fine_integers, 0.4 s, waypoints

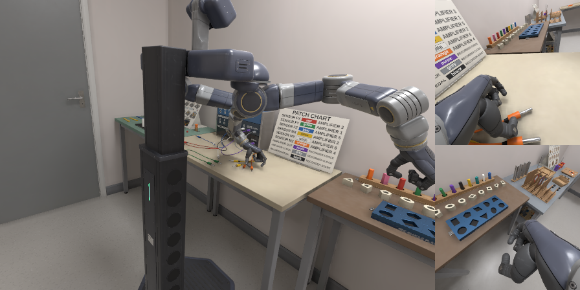R 243 -638 248, 30 32 -90, 42 -89 -18, 10, tips 17 29 106, 18 65 108, 6 43 74, -10 40 66, -21 39 59. L 433 -9 20, -21 -38 -90, -65 74 -16, 33, tips 16 -14 116, 15 -79 116, 6 -44 74, -10 -40 66, -21 -39 59. Base. Camera -504 -718 496, 64 70 -30, 75 -66 6
24335,-63818,24785,-27769,-5628,-5323,1044,1711,2880,10608,1767,6541,10785,646,4308,7439,-962,4038,6582,-2102,3938,5938,43294,-851,2030,9328,-26142,4168,3250,1564,-1397,11607,1535,-7911,11601,603,-4383,7373,-998,-4006,6552,-2115,-3904,5888,0,0,0

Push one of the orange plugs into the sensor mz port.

24343,-63820,24780,-27764,-5627,-5323,1037,1720,2884,10609,1787,6542,10802,645,4313,7454,-964,4051,6520,-2164,3936,5945,42966,-519,1395,9454,-25979,3388,3155,1593,-1588,10756,1570,-7969,10872,600,-4383,7479,-996,-4001,6643,-2099,-3891,6009,-3,1,-2
